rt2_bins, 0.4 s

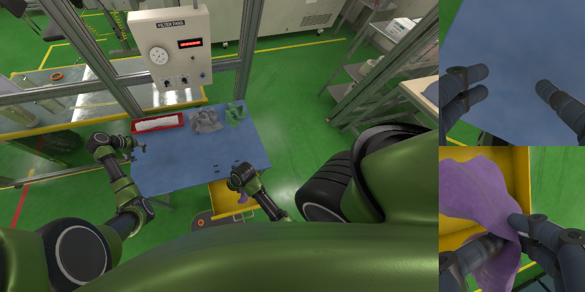R 244 -189 912, 0 -48 -88, 0 -88 48, 0, tips 0 -9 142, 12 4 144, -12 4 145. L 547 347 933, 0 0 -100, 50 -86 0, 45, tips 0 32 145, 12 -30 147, -12 -31 147. Base. Camera 95 -14 1709, 45 -11 -88, -23 -97 0

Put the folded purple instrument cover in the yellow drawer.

0 123 104 106 116 129 128 255 128 128 128 128 128 128 128 128 128 128 128 128 128 128 128 163 128 128 128 128 128 128 128 128 128 128 128 128
